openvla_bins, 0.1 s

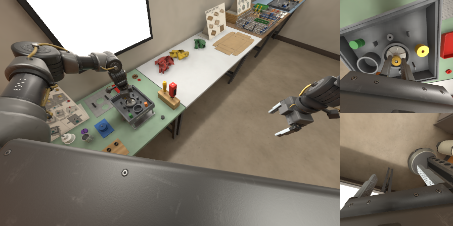R 489 43 523, 0 52 85, -21 83 -51, 110. L -281 -95 787, 0 52 86, -28 -82 50, 24. Base. Camera 1597, 0 -52 -86

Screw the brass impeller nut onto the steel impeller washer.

128 128 128 128 128 128 255 128 128 128 128 148 161 0 128 128 128
